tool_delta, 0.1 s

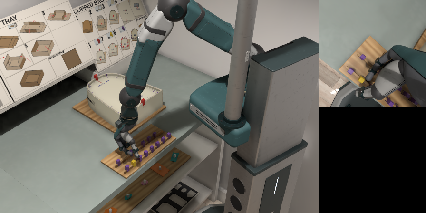R -97 1126 1193, 39 83 -40, -65 56 51, 17, tips 21 7 125, 20 39 114, 6 40 64. Base. Camera 1979, 0 60 80, 100 -1 0

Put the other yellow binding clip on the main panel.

R502503510500501500501t500500500i500500499m500500500
